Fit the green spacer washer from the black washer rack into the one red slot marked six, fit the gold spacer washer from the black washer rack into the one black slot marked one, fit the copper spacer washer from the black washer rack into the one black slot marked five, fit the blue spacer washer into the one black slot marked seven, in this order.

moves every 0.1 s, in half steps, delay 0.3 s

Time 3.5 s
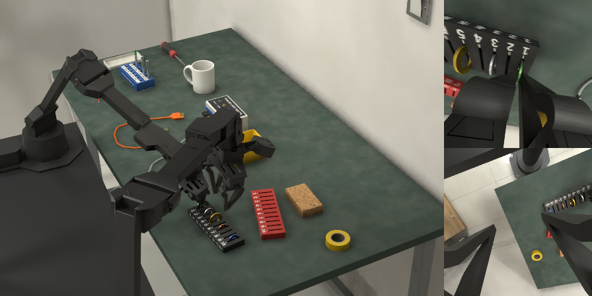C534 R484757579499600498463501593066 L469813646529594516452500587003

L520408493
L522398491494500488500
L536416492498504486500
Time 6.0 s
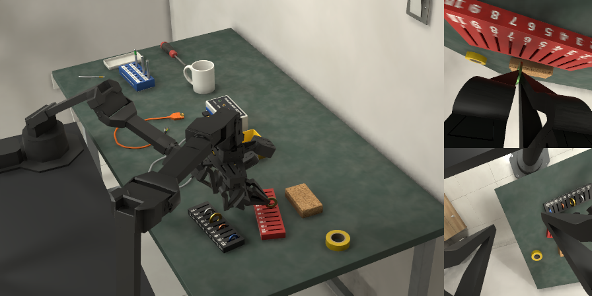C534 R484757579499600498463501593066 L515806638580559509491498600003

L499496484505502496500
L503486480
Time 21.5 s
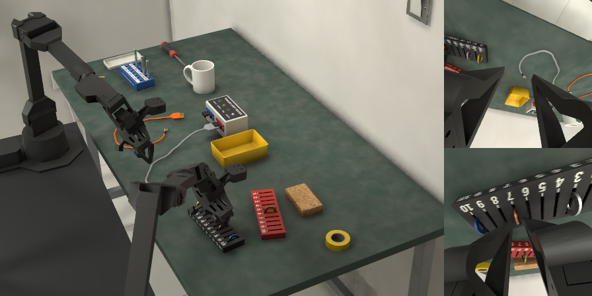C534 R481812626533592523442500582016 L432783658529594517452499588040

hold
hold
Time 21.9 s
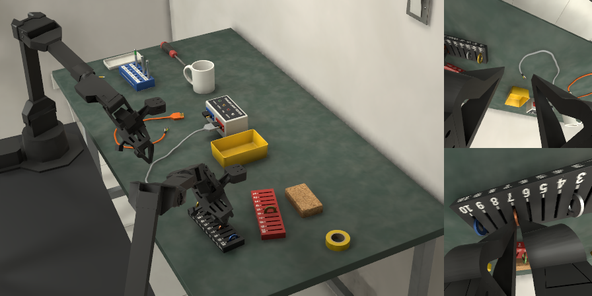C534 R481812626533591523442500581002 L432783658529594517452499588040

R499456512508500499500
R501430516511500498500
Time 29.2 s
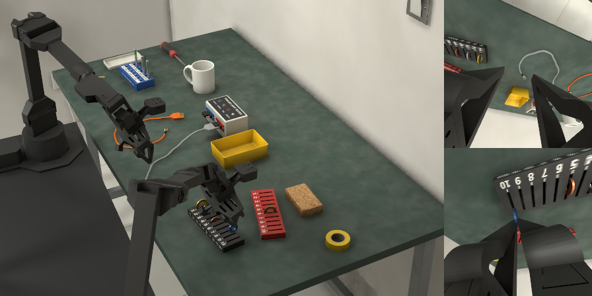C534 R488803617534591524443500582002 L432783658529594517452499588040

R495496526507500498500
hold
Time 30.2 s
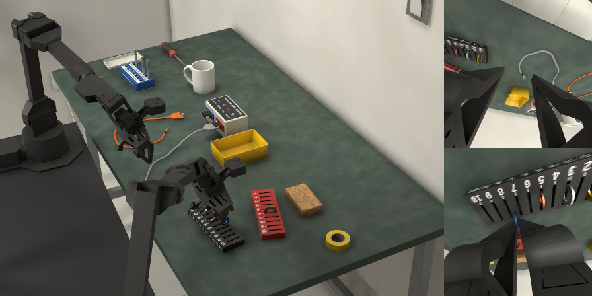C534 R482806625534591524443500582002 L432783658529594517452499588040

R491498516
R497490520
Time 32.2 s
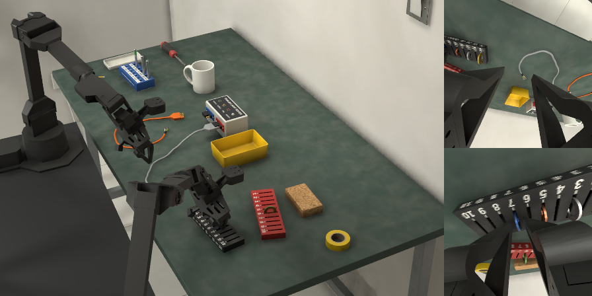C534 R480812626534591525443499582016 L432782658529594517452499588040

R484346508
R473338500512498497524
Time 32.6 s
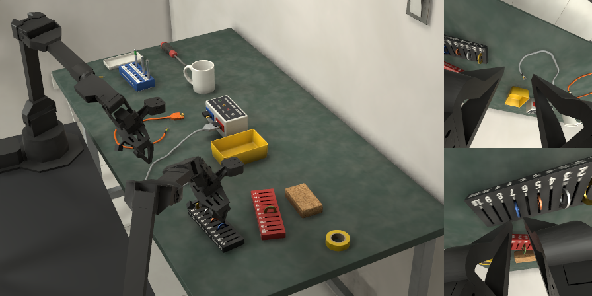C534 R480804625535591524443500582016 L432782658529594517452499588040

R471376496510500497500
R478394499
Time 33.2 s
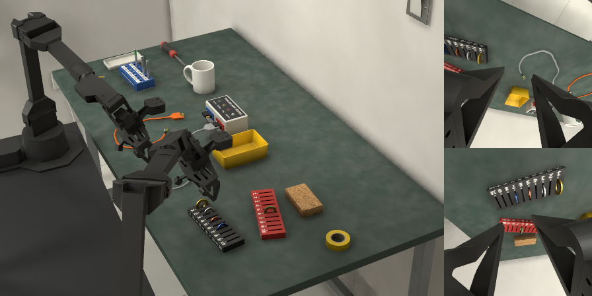C534 R474783622535590524443500582040 L432782658529594517452499588040

R497448510
hold
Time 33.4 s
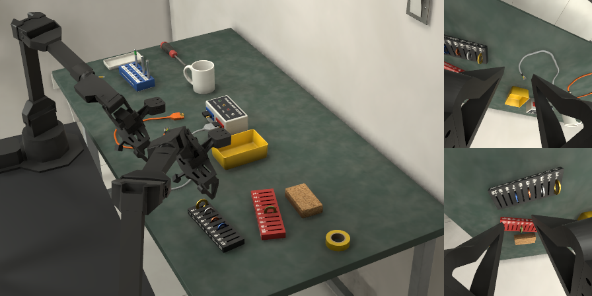C534 R473781622535590524443501582040 L432782658529594517452499588040

hold
hold
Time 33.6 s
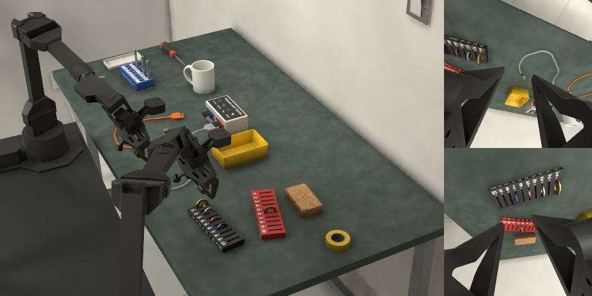C534 R473781622535590524443501582040 L432782658529594517452499588040

hold
hold
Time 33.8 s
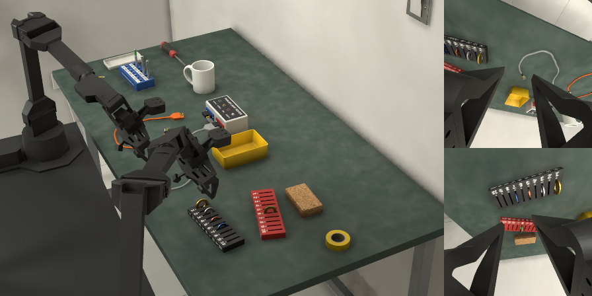C534 R473781622535590524443501582040 L432782658529594517452499588040

hold
hold
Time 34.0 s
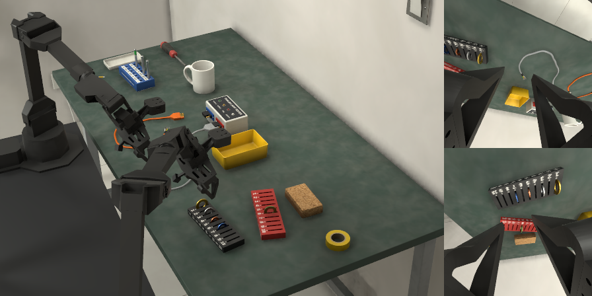C534 R473781622535590524443501582040 L432782658529594517452499588040

hold
hold
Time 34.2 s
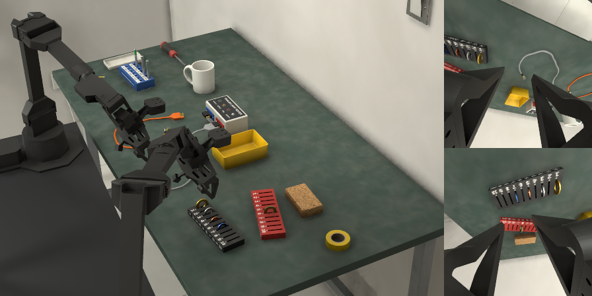C534 R473781622535590524443501582040 L432782658529594517452499588040

done
